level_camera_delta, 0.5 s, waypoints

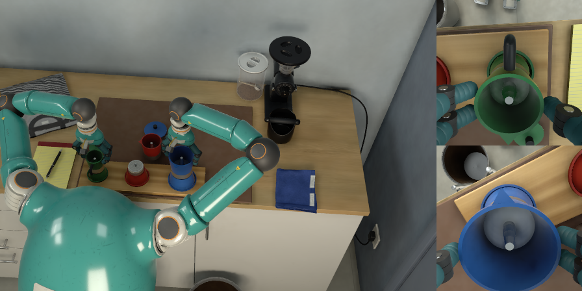R -61 1391 1067, 0 100 1, -90 -1 43, 83, tips 0 -51 145, 12 49 146, -12 49 146. L -358 1426 1082, 0 100 0, -99 0 15, 56, tips 0 38 145, 12 -36 146, -12 -35 146. Base. Camera 1551, 3 78 63, 100 -4 0

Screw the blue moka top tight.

R501474499499400499509t500496500i500505500m500505500 L500475500500412500508t500504501i500496501m500496501 B500500500
